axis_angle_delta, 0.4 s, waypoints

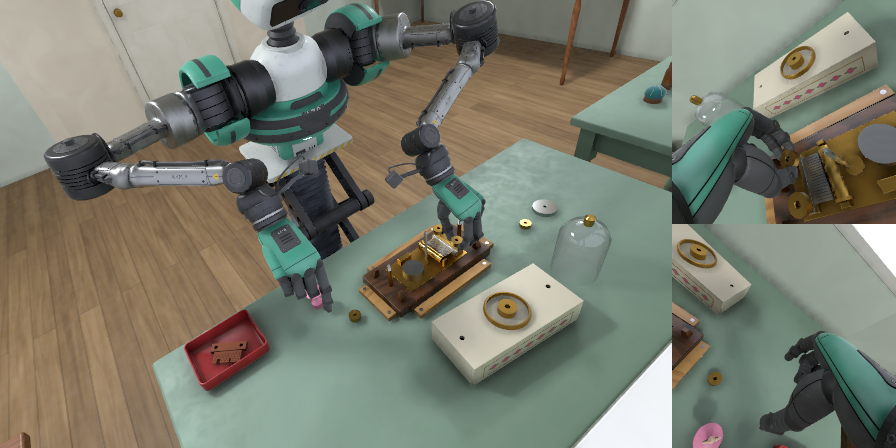R 517 -270 149, 0 0 -100, 100 0 0, 54, tips 15 0 125, 15 94 125, 6 43 74, -10 40 66, -22 39 60. L 544 58 65, 0 1 -100, -99 -12 0, 15, tips 15 -30 124, 24 -62 125, 6 -58 124, -10 -40 60, -21 -40 54. Base. Camera 966 -426 674, -68 35 -64, 56 81 -16

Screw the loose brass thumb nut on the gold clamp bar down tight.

right position: 0.0 0.0 0.0; gripper: 5.4; thumb: 0.0 0.0 0.0; index: 0.0 0.0 0.0; middle: 0.0 0.0 -0.1; ring: 0.0 0.0 -0.1; little: 0.0 0.0 0.0
left position: 0.0 -0.1 0.1; rotation: 0.00 0.00 -1.00 42.9; gripper: 0.0; thumb: 0.3 -2.6 -1.0; index: -0.2 1.5 -0.5; middle: 0.0 1.1 -0.6; ring: 0.0 -0.1 -0.3; little: 0.0 -0.1 -0.2
base: 0.0 0.0 0.0
